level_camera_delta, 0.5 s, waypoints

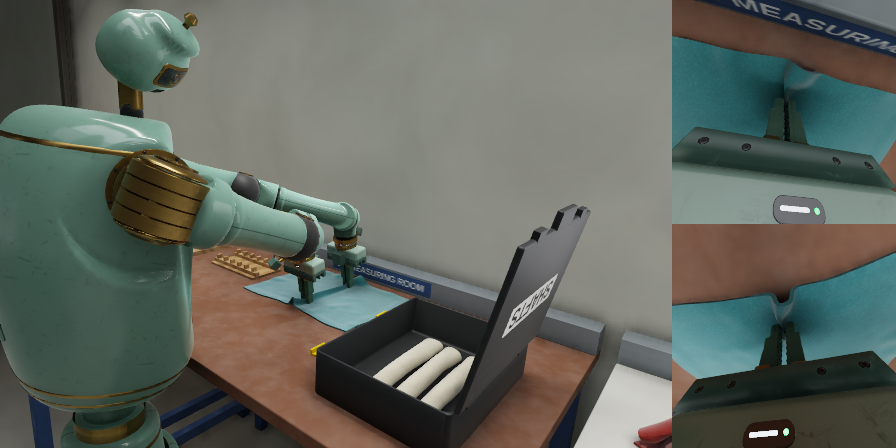R -56 493 1155, 11 98 14, -76 -1 65, 8. L 58 493 1280, 11 98 14, 76 1 -65, 4. Base. Camera 509, 1 24 97, 100 -4 0

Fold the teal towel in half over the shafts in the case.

R500500500499500499495 L500505500500500500498 B500500500
